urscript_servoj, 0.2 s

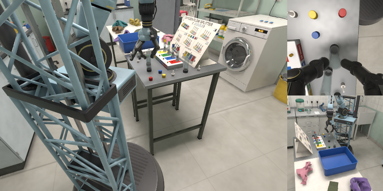R joints 41 23 42 131 -27 34 -103, 528 -28 915, 0 0 -100, -59 81 0, 24, tips 0 -25 175, 30 114 164, 0 22 177, -30 108 170. Torso joints 464. Base. Camera -334 -398 1290, 72 35 -60, 40 -91 -5
servoj([0.7070, 0.4037, 0.7375, 2.2900, -0.4787, 0.6002, -1.8035])
rq_move(215)
set_thumb([0.000, -0.025, 0.175])
set_index([0.030, 0.114, 0.164])
set_middle([0.000, 0.022, 0.177])
set_ring([-0.030, 0.108, 0.170])
set_torso([0.464])
set_base([0.000, 0.000, 0.0000])

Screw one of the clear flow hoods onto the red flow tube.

servoj([0.7658, 0.3712, 0.7896, 2.2616, -0.4271, 0.6582, -1.8891])
rq_move(239)
set_thumb([0.000, -0.012, 0.171])
set_index([0.030, 0.106, 0.169])
set_middle([0.000, 0.002, 0.170])
set_ring([-0.030, 0.108, 0.169])
set_base([0.000, 0.000, -0.0003])
